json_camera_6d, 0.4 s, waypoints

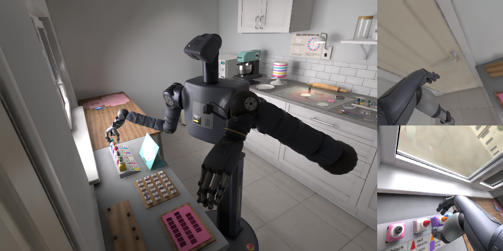R -514 107 1453, 7 90 44, -98 -1 18, 40, tips 15 20 124, 24 74 126, 7 74 125, -10 40 66, -21 39 60. L 71 158 548, 7 90 44, 67 -37 64, 96, tips 15 12 123, 21 -106 124, 4 -106 125, -13 -107 122, -28 -104 102. Base. Camera 860, -7 -90 -44
{"right": {"position": [-0.514, 0.107, 1.453], "rotation": [-0.169, 0.445, -0.880, -0.983, -0.015, 0.181], "gripper": 0.040, "thumb": [0.015, 0.020, 0.124], "index": [0.024, 0.074, 0.126], "middle": [0.007, 0.074, 0.125], "ring": [-0.010, 0.040, 0.066], "little": [-0.021, 0.039, 0.060]}, "left": {"position": [0.071, 0.158, 0.548], "rotation": [-0.737, -0.246, 0.629, 0.672, -0.366, 0.644], "gripper": 0.096, "thumb": [0.015, 0.012, 0.123], "index": [0.021, -0.106, 0.124], "middle": [0.004, -0.106, 0.125], "ring": [-0.013, -0.107, 0.122], "little": [-0.028, -0.104, 0.102]}, "base": [0.000, 0.000, 0.000]}

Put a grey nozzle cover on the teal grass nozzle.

{"right": {"position": [-0.509, 0.118, 1.450], "rotation": [-0.093, 0.442, -0.892, -0.993, 0.022, 0.114], "gripper": 0.039, "thumb": [0.014, 0.019, 0.124], "index": [0.024, 0.075, 0.126], "middle": [0.007, 0.075, 0.125], "ring": [-0.010, 0.040, 0.066], "little": [-0.021, 0.039, 0.060]}, "left": {"position": [0.071, 0.158, 0.549], "rotation": [-0.738, -0.246, 0.629, 0.671, -0.366, 0.644], "gripper": 0.096, "thumb": [0.015, 0.012, 0.123], "index": [0.021, -0.106, 0.124], "middle": [0.004, -0.106, 0.125], "ring": [-0.013, -0.107, 0.122], "little": [-0.028, -0.104, 0.102]}, "base": [0.000, 0.000, 0.000]}
